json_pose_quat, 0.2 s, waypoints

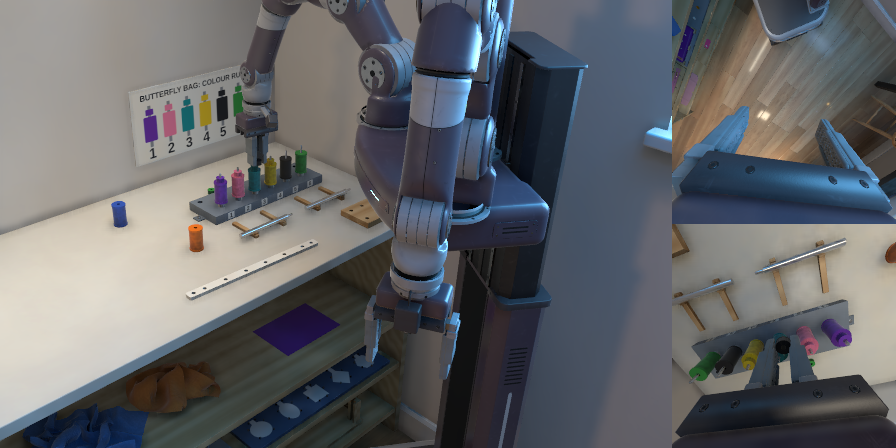R 292 -531 939, 1 0 -100, 88 47 1, 20. L 182 402 1038, 0 -1 -100, -87 50 0, 94. Base. Camera 471 1184 1704, -19 -85 -48, -98 20 4
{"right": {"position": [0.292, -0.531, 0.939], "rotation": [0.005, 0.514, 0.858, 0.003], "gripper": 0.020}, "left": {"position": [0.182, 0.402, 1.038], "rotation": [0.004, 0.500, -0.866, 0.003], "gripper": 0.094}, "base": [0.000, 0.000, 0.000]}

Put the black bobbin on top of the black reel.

{"right": {"position": [0.259, -0.569, 0.961], "rotation": [0.002, 0.515, 0.857, -0.001], "gripper": 0.012}}
